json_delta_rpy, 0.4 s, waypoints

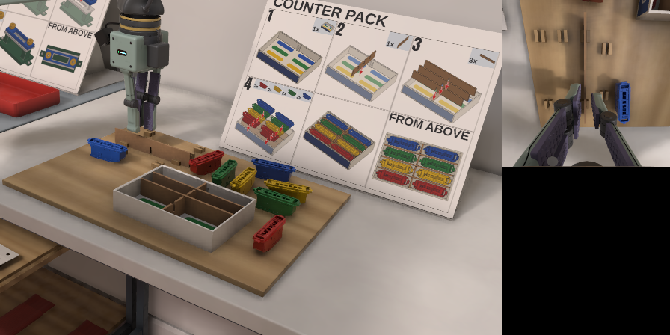R 770 34 886, -1 0 -100, -100 7 1, 14. Camera 44 -477 1236, 83 34 -43, 42 -90 10

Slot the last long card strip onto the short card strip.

{"arm": {"position": {"x": 1.3, "y": 1.3, "z": -1.0}, "rotation": {"roll": 0.2, "pitch": -0.5, "yaw": 0.0}}}
